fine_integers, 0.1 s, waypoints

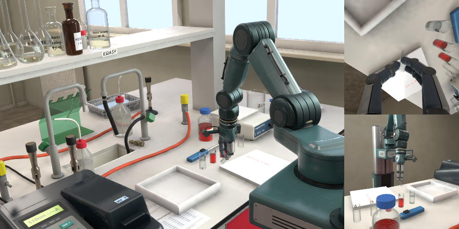R 489 -190 94, 16 -13 -98, 82 -54 20, 4, tips 0 -10 122, 10 6 122, -10 11 123. Camera -260 819 688, 67 -67 -33, -72 -69 -5
48887,-19034,9424,26000,13961,1184,368,0,-955,12223,967,576,12173,-967,1130,12348

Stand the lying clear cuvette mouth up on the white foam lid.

47519,-22868,9382,25129,15265,-1602,0,0,-855,12123,967,776,12173,-967,627,12146
